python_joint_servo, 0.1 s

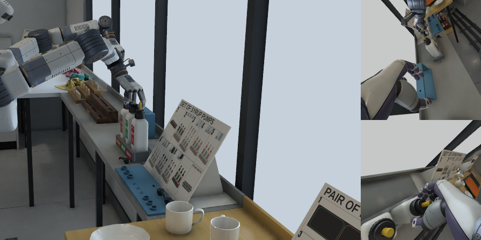R joints 115 -1 -116 76 91 -95 125, 595 -7 196, 0 0 -100, 55 -83 0, 51, tips 15 14 125, 23 80 125, 6 80 125, -10 41 65, -21 39 59. L joints 114 51 -103 54 134 -92 -70, 601 385 303, 0 0 -100, -24 97 0, 52, tips 15 -13 124, 23 -81 126, 6 -81 125, -10 -40 66, -21 -39 59. Torso joints 633. Base. Camera 36 -1906 659, 36 90 -25, 93 -37 4
right.servo_j([2.012, -0.010, -2.023, 1.320, 1.595, -1.654, 2.185])
right.gripper.move(0.051)
right.move_thumb(0.015, 0.014, 0.125)
right.move_index(0.023, 0.080, 0.125)
right.move_middle(0.006, 0.080, 0.125)
right.move_ring(-0.010, 0.041, 0.065)
right.move_little(-0.021, 0.039, 0.059)
left.servo_j([1.991, 0.896, -1.806, 0.935, 2.345, -1.603, -1.220])
left.gripper.move(0.052)
left.move_thumb(0.015, -0.013, 0.124)
left.move_index(0.023, -0.081, 0.126)
left.move_middle(0.006, -0.081, 0.125)
left.move_ring(-0.010, -0.040, 0.066)
left.move_little(-0.021, -0.039, 0.059)
torso.move(0.633)
base.move(0.000, 0.000, 0.000)

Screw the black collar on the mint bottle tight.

right.servo_j([2.031, 0.052, -2.013, 1.428, 1.520, -1.558, 2.062])
right.move_thumb(0.015, 0.014, 0.124)
right.move_middle(0.006, 0.081, 0.125)
right.move_little(-0.021, 0.039, 0.060)
left.servo_j([1.992, 0.897, -1.806, 0.937, 2.345, -1.602, -1.218])
left.move_index(0.023, -0.080, 0.126)
left.move_middle(0.005, -0.081, 0.125)
left.move_ring(-0.010, -0.040, 0.065)
left.move_little(-0.021, -0.040, 0.059)
